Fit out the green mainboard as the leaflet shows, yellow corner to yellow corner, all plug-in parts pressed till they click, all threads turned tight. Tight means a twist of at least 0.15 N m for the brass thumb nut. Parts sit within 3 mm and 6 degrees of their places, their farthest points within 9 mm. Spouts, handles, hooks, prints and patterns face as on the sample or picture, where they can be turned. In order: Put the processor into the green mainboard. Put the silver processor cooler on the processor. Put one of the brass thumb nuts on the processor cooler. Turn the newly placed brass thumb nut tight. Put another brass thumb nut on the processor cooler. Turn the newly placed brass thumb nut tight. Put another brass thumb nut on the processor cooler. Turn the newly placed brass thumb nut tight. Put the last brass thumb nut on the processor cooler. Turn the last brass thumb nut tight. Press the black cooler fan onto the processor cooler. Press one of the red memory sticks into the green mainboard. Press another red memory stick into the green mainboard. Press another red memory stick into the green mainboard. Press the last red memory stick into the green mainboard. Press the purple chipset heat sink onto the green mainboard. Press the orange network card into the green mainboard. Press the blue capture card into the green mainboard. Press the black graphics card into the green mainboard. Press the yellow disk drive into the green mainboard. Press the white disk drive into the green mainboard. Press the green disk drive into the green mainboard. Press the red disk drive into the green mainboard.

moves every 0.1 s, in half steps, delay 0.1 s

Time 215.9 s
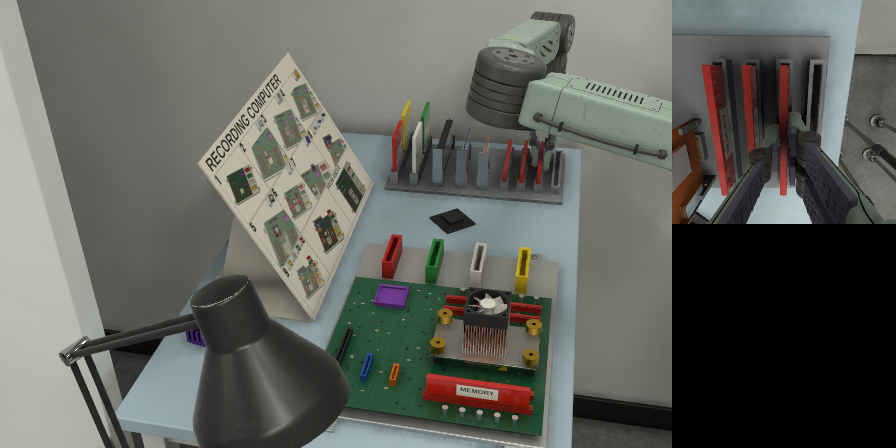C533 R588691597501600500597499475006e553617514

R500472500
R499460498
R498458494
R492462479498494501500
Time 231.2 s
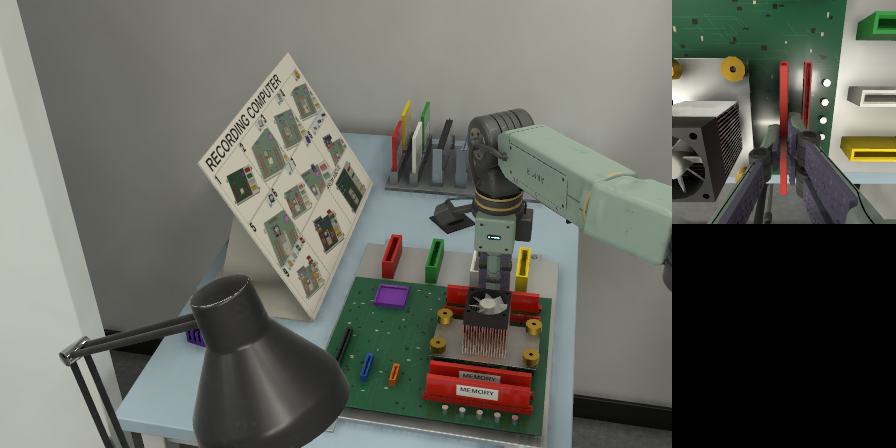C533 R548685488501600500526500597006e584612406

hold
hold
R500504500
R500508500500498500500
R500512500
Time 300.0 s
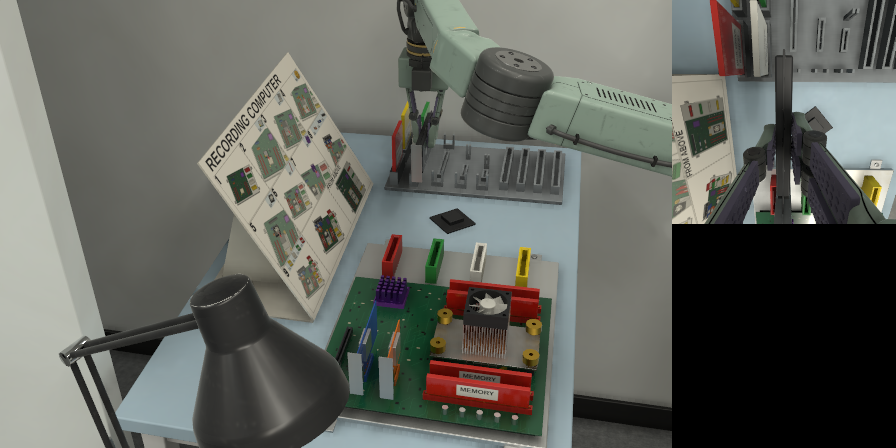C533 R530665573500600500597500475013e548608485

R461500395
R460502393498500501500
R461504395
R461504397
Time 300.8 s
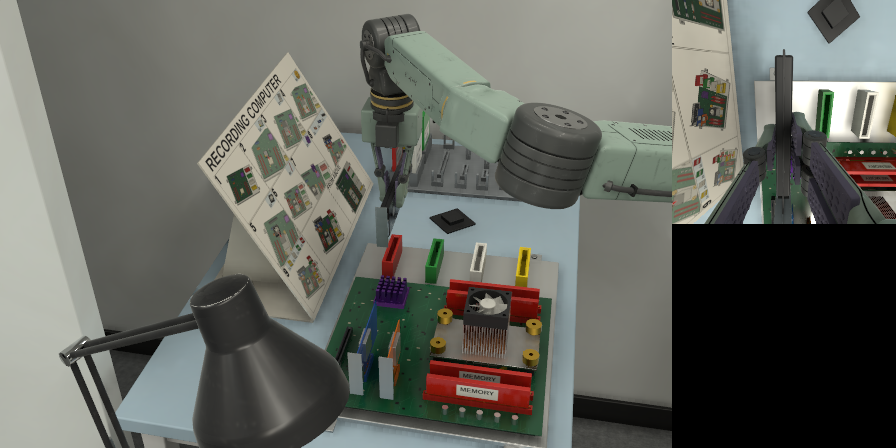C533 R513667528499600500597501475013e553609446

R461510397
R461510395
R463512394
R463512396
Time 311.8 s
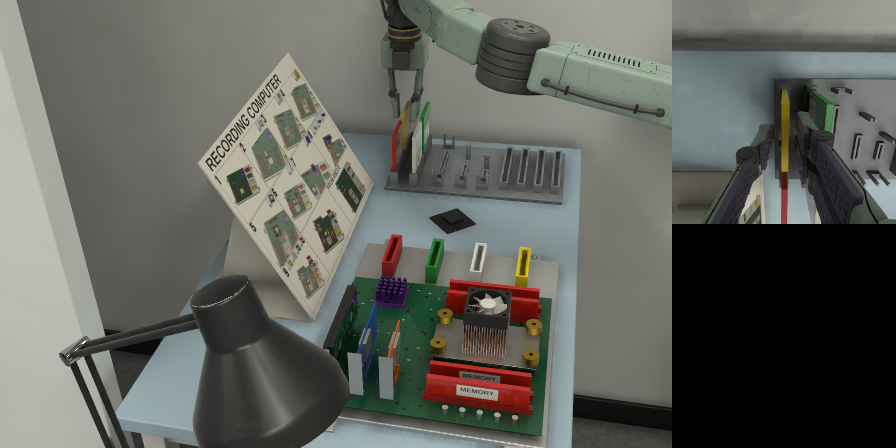C533 R526676625500600499597500475024e560617541

hold
hold
R498500501500500500476
hold
R500500500
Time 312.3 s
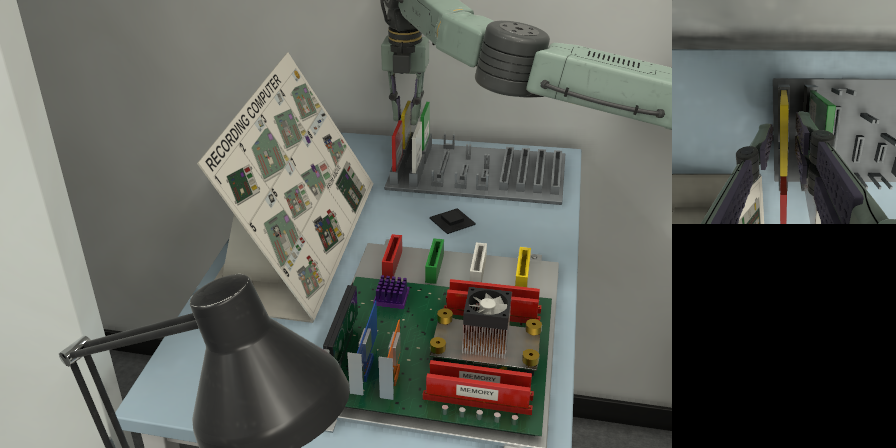C533 R526677625500600499597500475023e560618541

hold
hold
hold
hold
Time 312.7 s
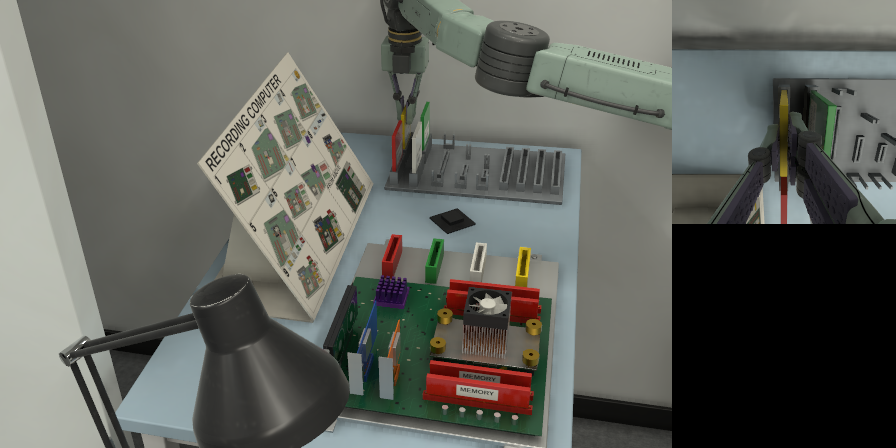C533 R526677625500600499597500475007e560618541

hold
hold
hold
hold
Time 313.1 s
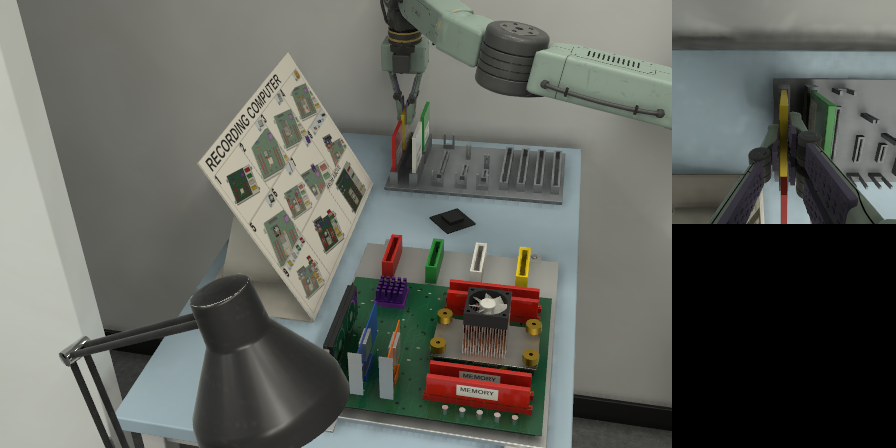C533 R526677625500600499597500475006e560618541

hold
R500486500
R500470500
R500446500
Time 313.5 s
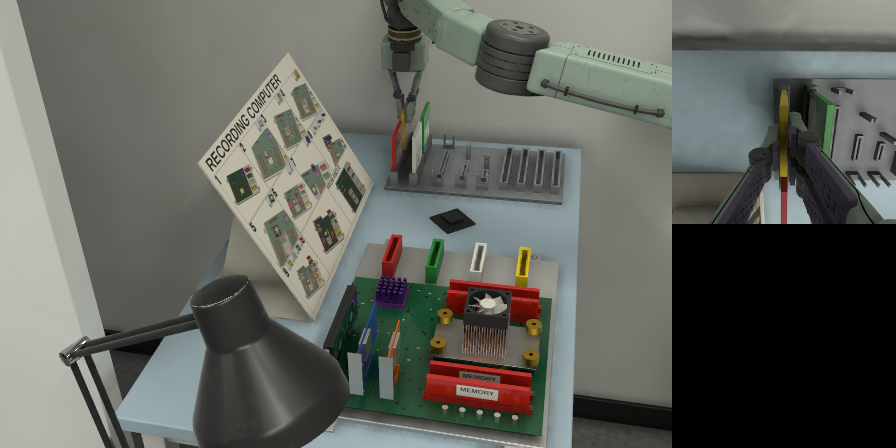C533 R526675625500600499597499475006e560618541

R502426499
R504406492
R508400480
R512404459
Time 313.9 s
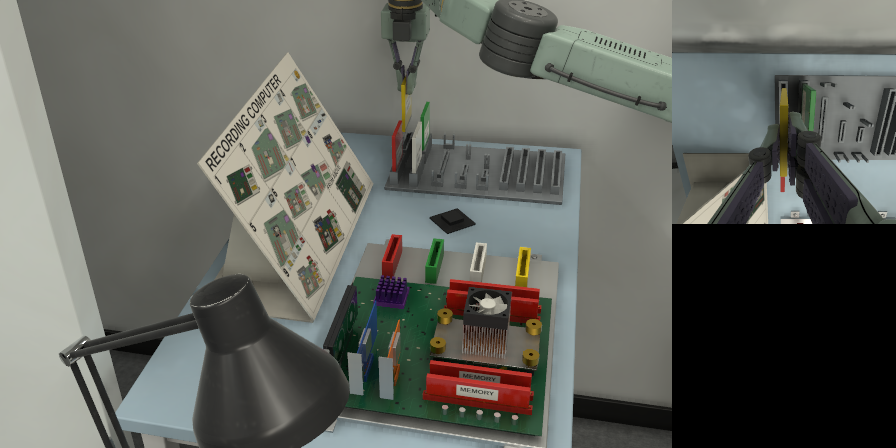C533 R527661624500600500597500475006e562610542

R520416439
R526432420
R532452409
R534474402
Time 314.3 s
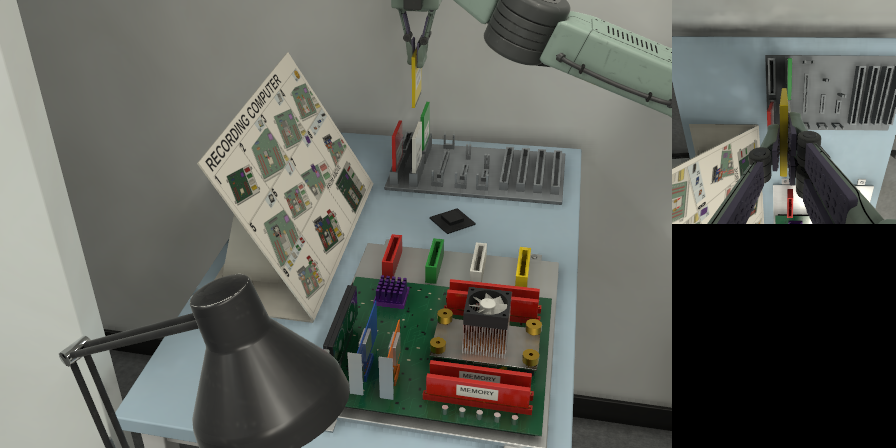C533 R531643612499600500597501475006e562600529

R535488395499500498500
R537498392
R535506395
R535516395
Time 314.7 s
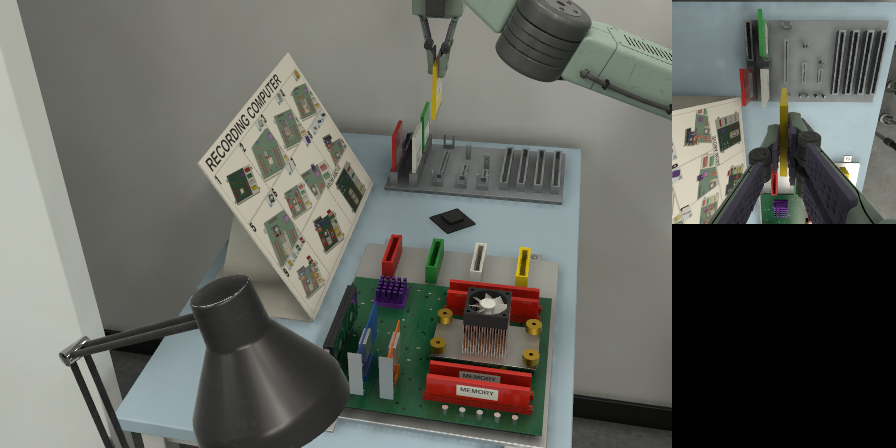C533 R539639588499600500597501475006e562596505

R535522395
R537524394
R536526397
R536532397
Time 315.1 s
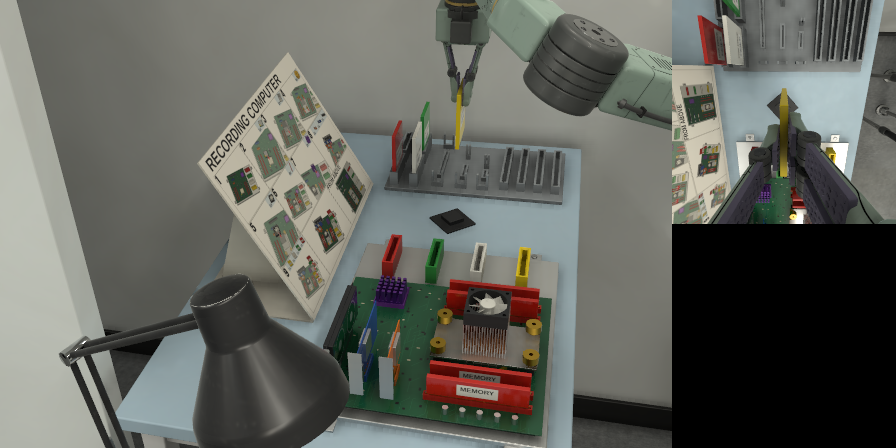C533 R547643566500600500597500475006e567597482

R534534402
R535538399
R535540399
R535542399
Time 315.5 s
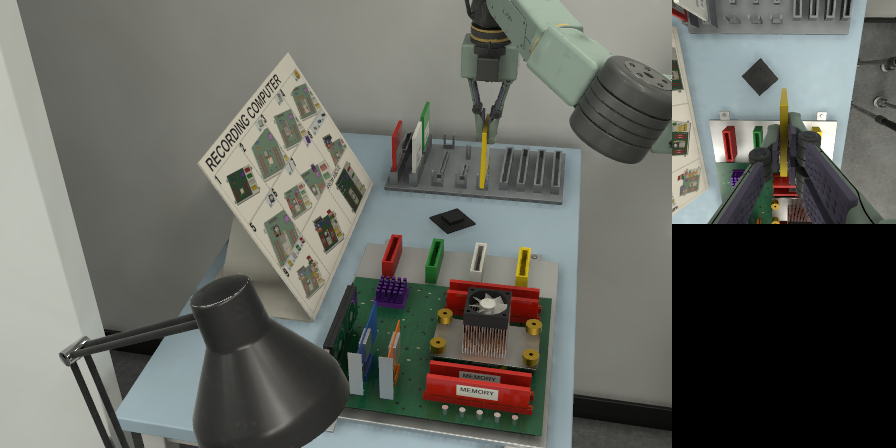C533 R553650547500600500597500475006e576602461

R534544402
R531544407
R529542412
R525536431
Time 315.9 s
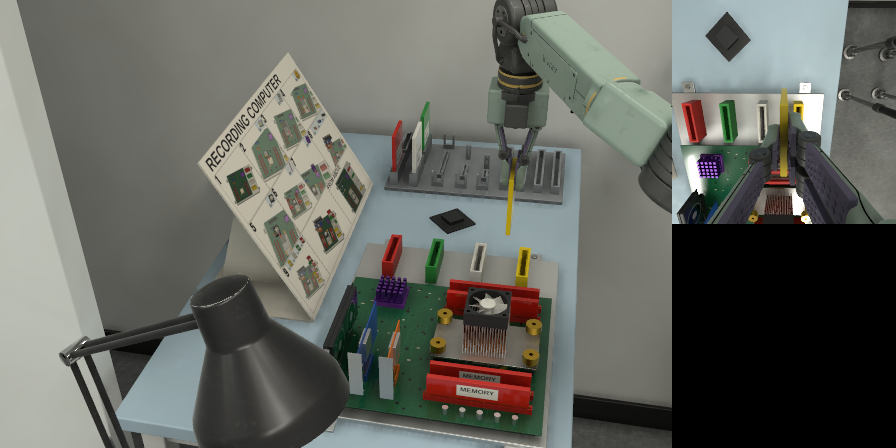C533 R561660524500600500597500475006e591611442

R518530451
R509526473500500500500
R502522493
R500514500
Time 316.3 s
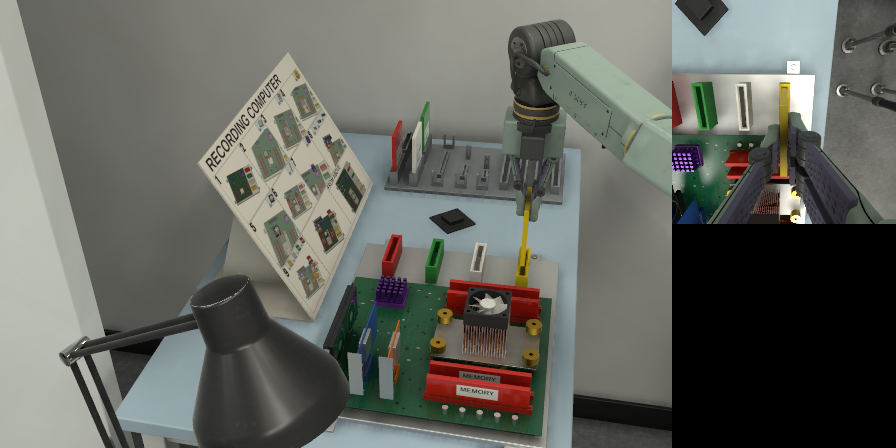C533 R564666515500600501597500475006e602618433

hold
hold
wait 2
R500506500
R502512499
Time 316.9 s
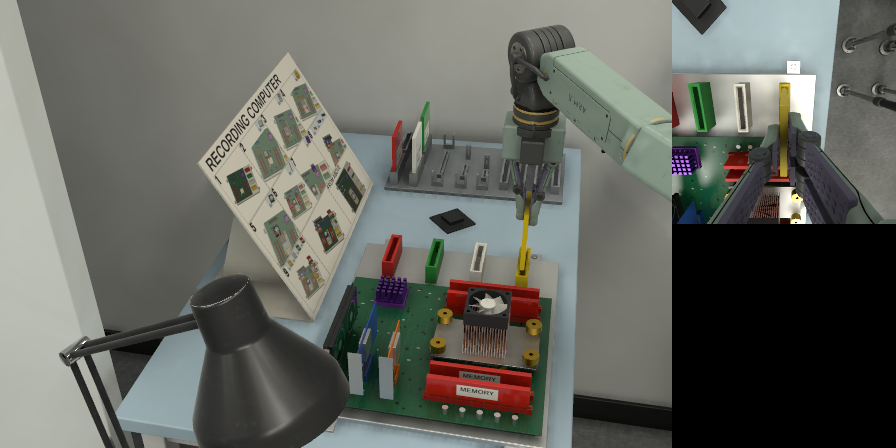C533 R564668515500600500597500475006e602619433

R502518499
R500520500
R500526500
R500530500
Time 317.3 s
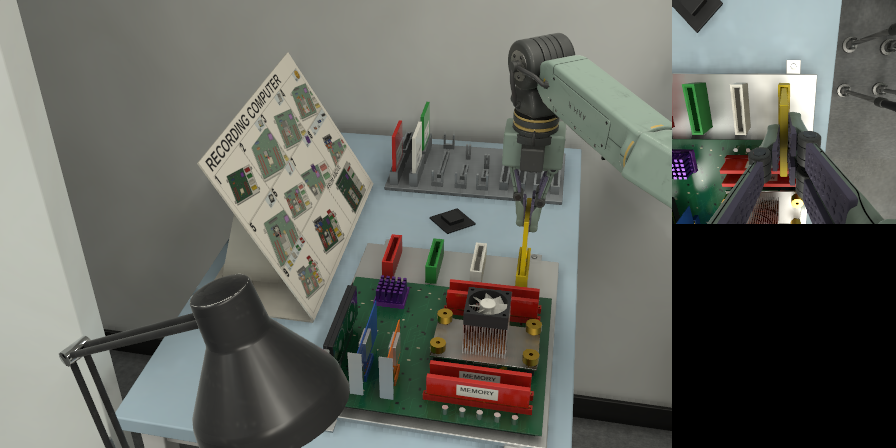C533 R565670515500600500597500475006e602621433

R500528500
R500524500
R500526500
R500532500
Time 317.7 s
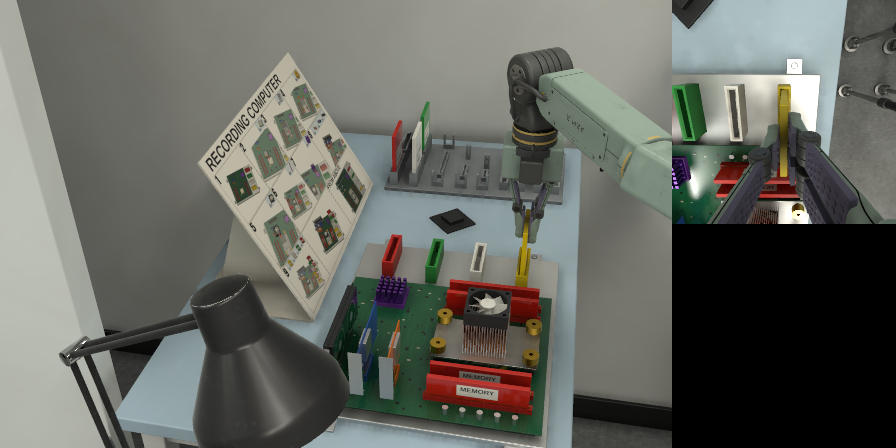C533 R565675515500600500597500475006e602623433

R500534500
hold
hold
R500524500
R500516500
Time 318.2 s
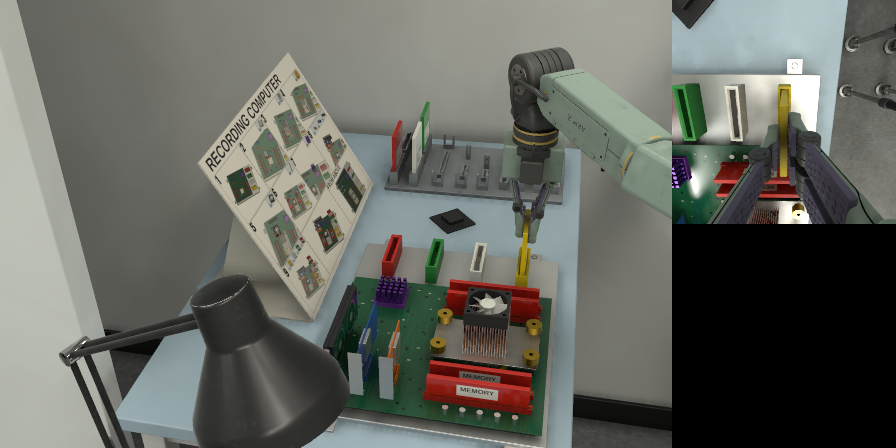C533 R565675515500600500597500475006e602623433

R500506500
R500496500
hold
R500494500
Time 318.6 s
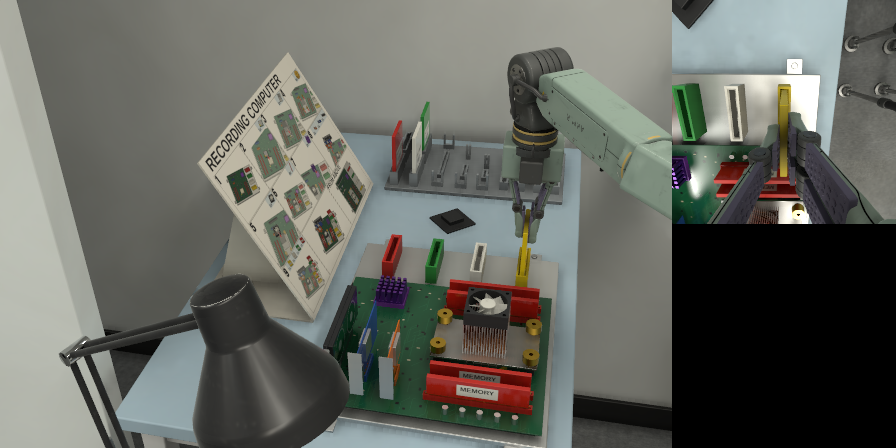C533 R565675515500600500597500475006e602623433

hold
hold
R500496500500500500512
hold
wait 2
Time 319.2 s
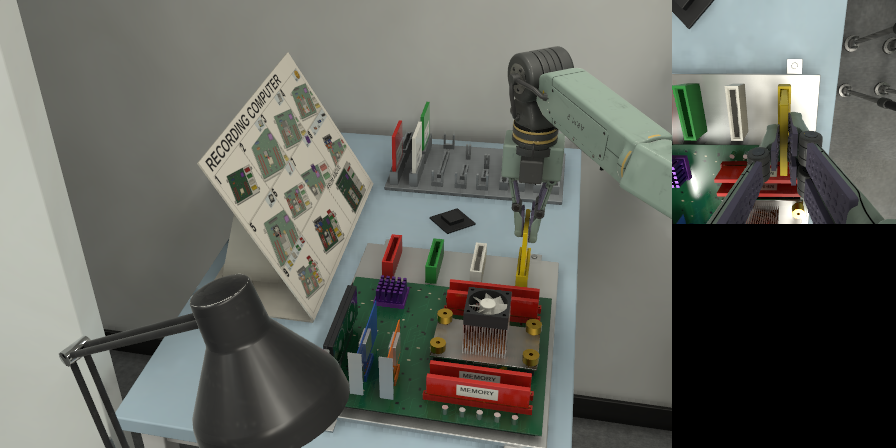C533 R565675515500600500597500475011e602622433

R500500500
hold
R500494500
R500482500
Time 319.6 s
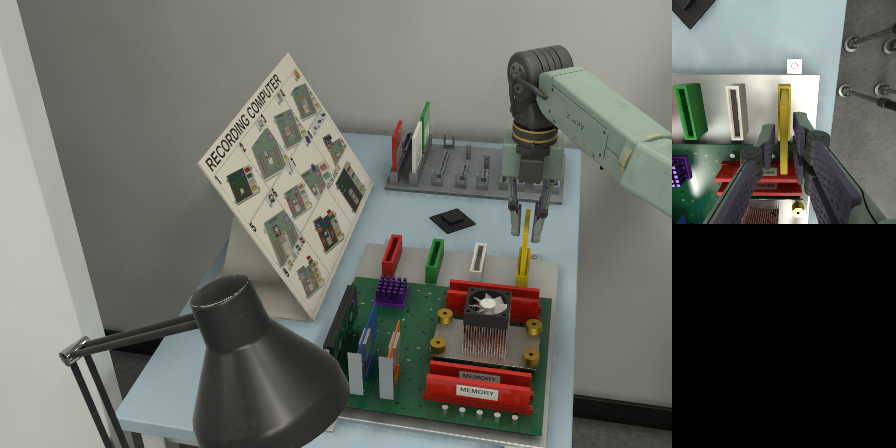C533 R565675515500600500597500475018e602622433

R500468500
R500458500
R498462507
R491476521
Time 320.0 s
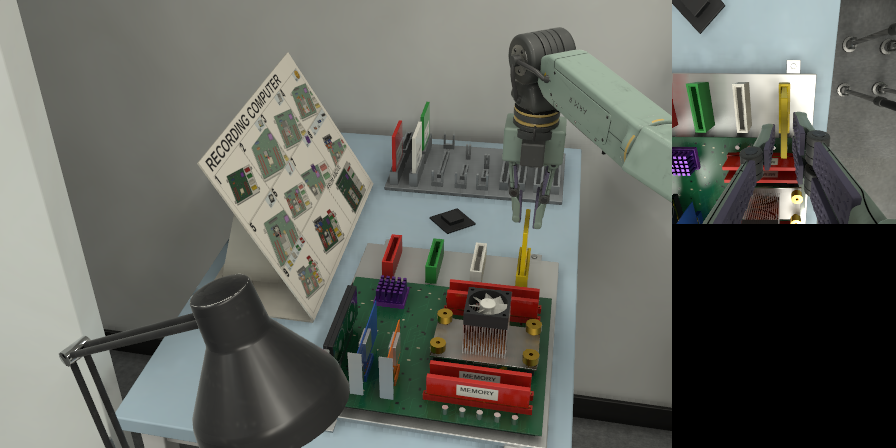C533 R564667515500600500597500475018e602619433

R482490543499500498504
R472496568
R466500585
R461500596
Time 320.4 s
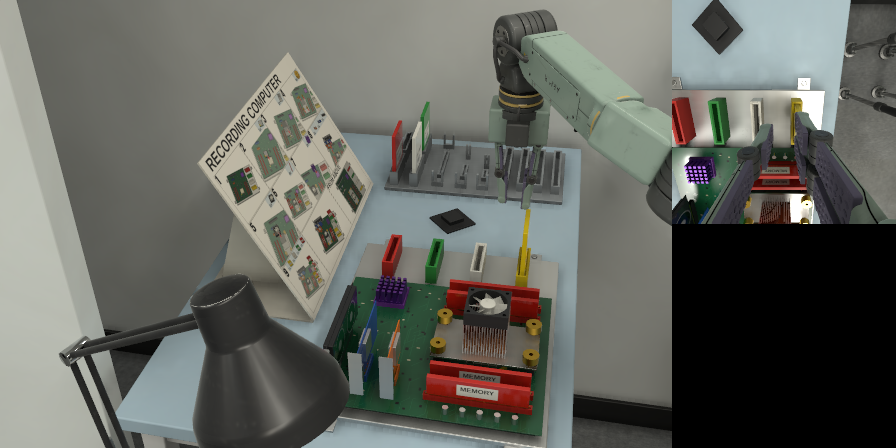C533 R560665526501600500597499475022e593615440

R459500601
R459500603
R459502603
R459502601
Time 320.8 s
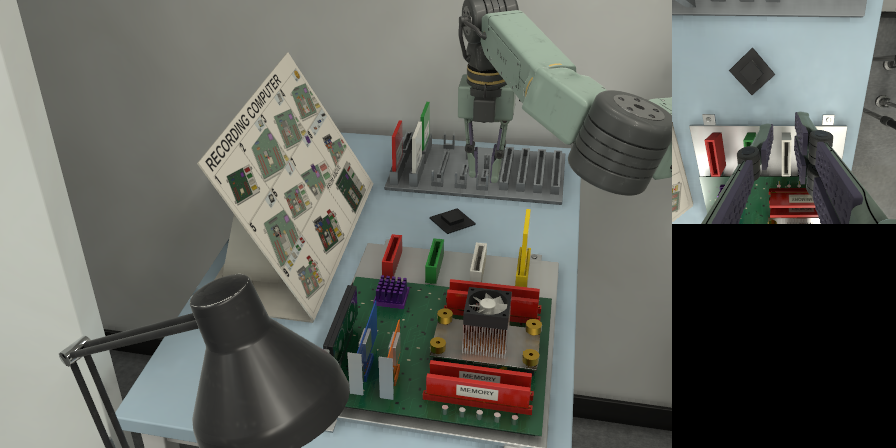C533 R552665547501600499597499475022e575611458

R459502601
R458502599
R459504601
R459504601
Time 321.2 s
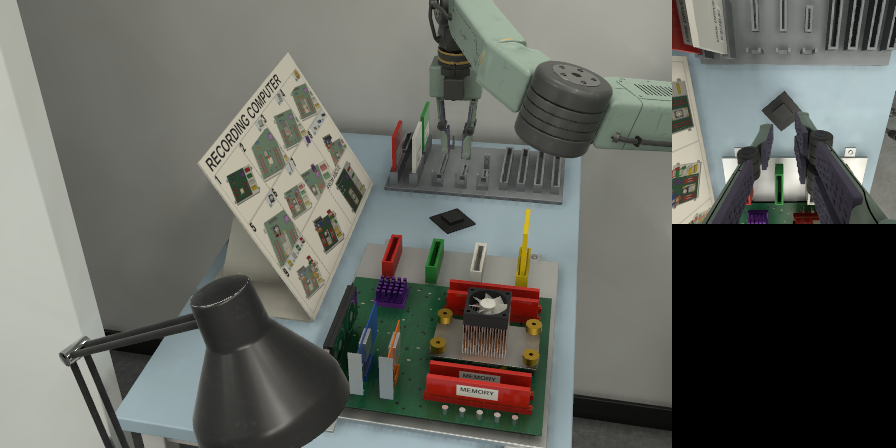C533 R543665569501600499597499475022e563610478

R458506599
R459506601
R463508591
R469506576
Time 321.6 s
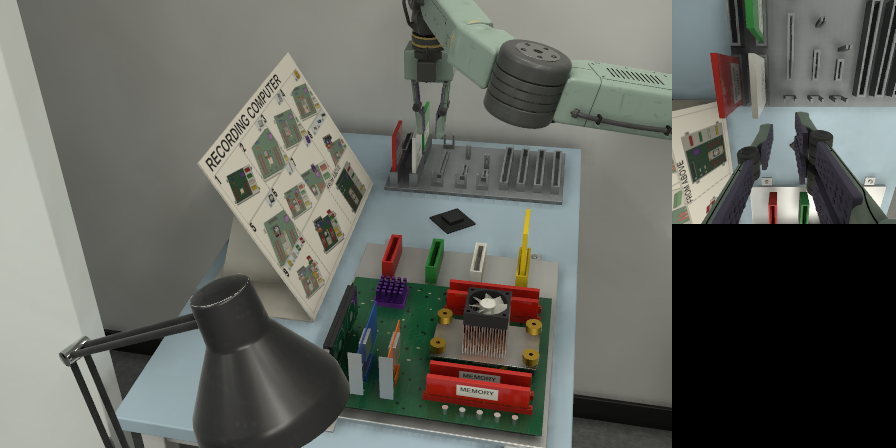C533 R534666590501600499597499475022e557611501

R475508554
R485512529
R493512509
hold
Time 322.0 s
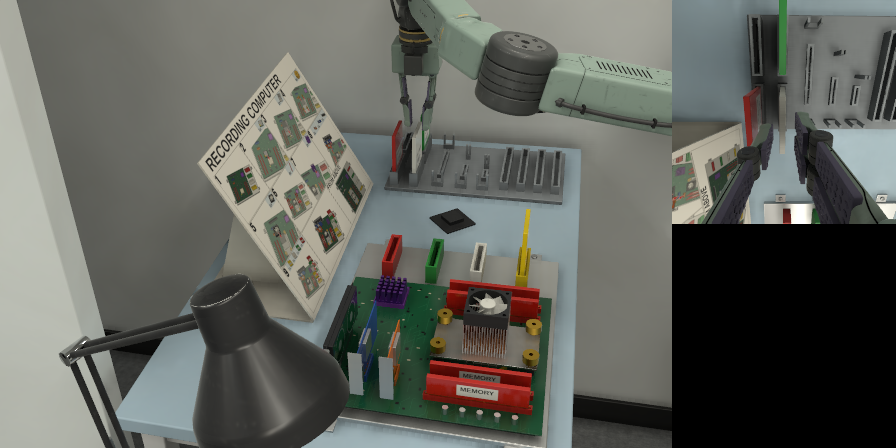C533 R530668600501600499597499475022e556613514

hold
hold
hold
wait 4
R499508498
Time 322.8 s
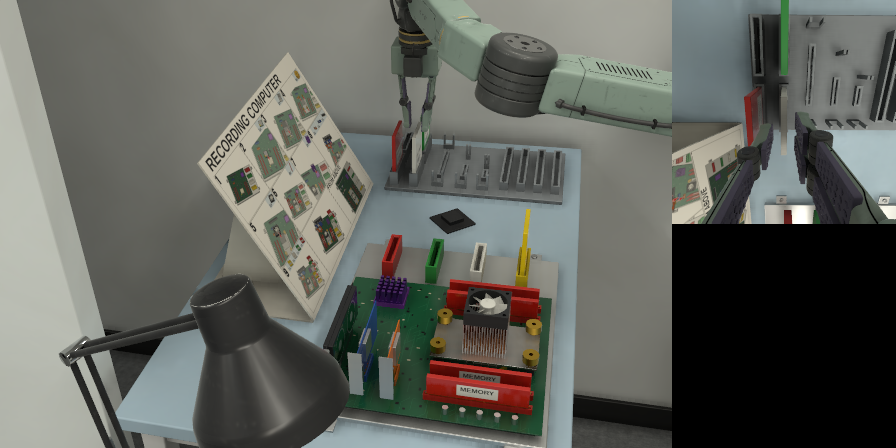C533 R530669600500600500597500475022e556613514

R499518498
R500528500
R500532500
R500530500
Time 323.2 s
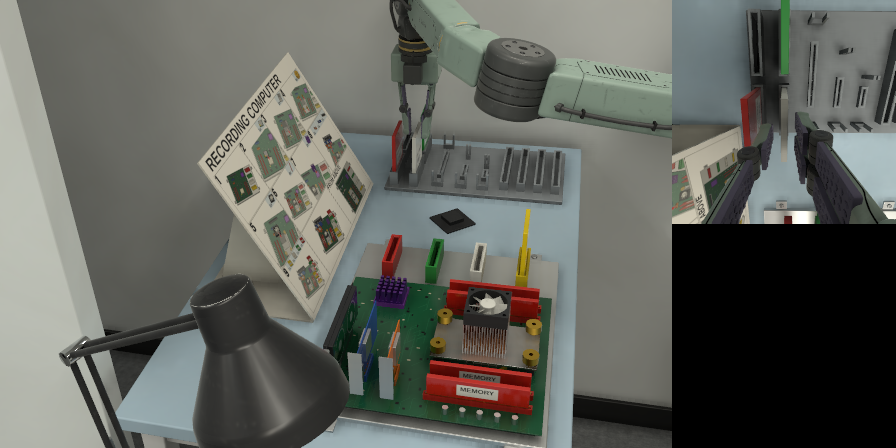C533 R530673600500600500597500475022e556615513

R500522500
R500512500
hold
hold
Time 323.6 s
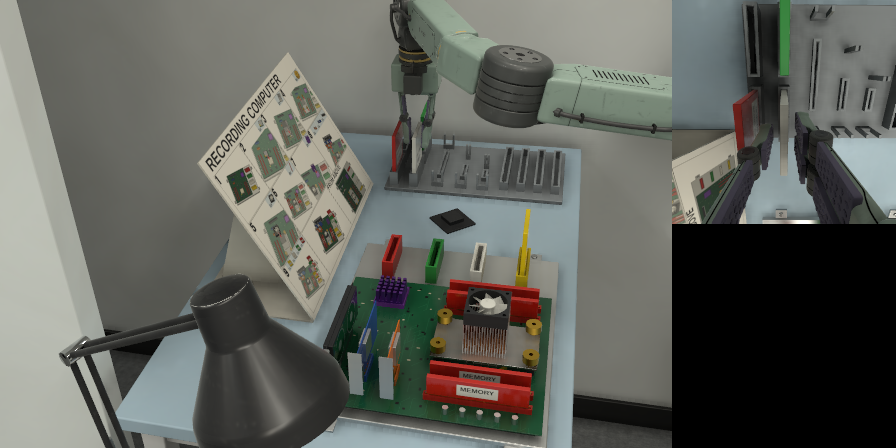C533 R530677600500600500597500475022e555617513

R500500500500500500478
hold
hold
hold
hold
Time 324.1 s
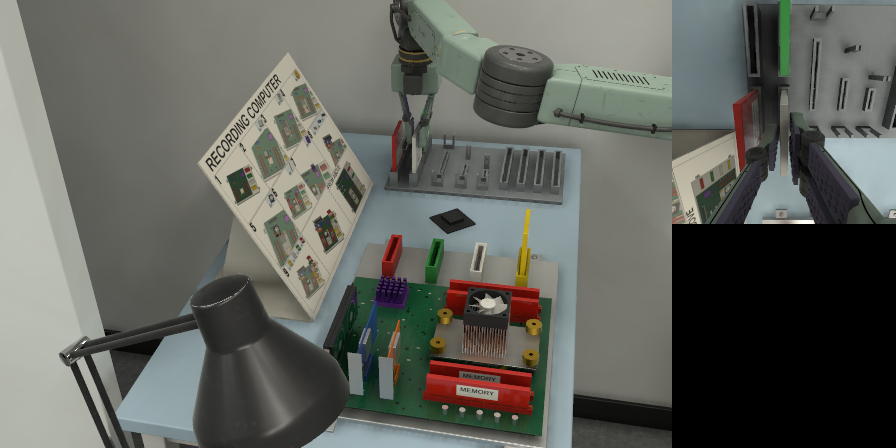C533 R530677600500600500597500475007e555617513

hold
hold
hold
hold
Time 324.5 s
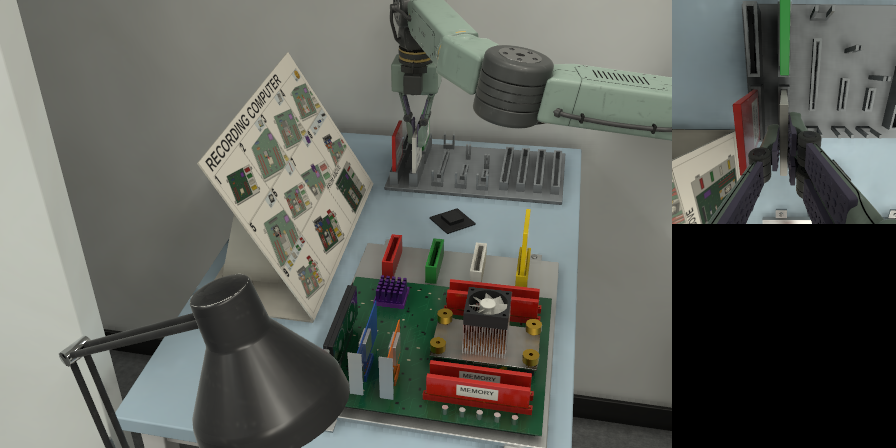C533 R530677600500600500597500475006e555617513

hold
R500488500
R500474500
R500456500
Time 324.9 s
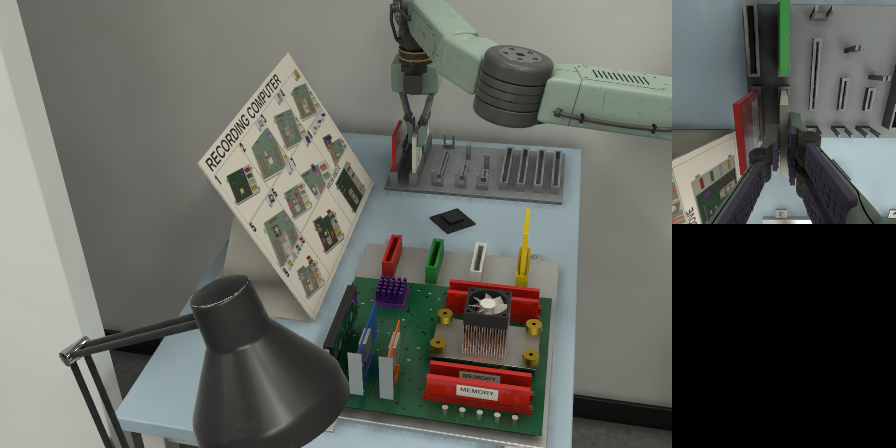C533 R530676600500600500597499475006e555617513

R500448500
R502458493
R504474482
R509488456
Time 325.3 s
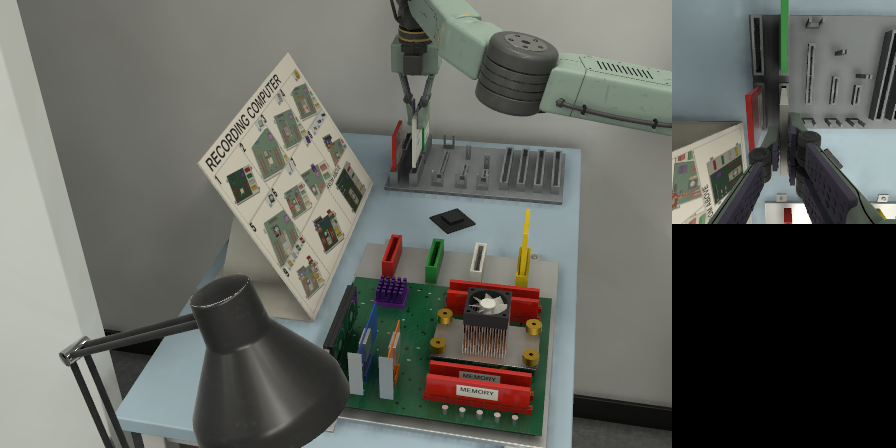C533 R530668600500600500597500475006e556612513

R515492430
R518494412
R522494400
R523496395
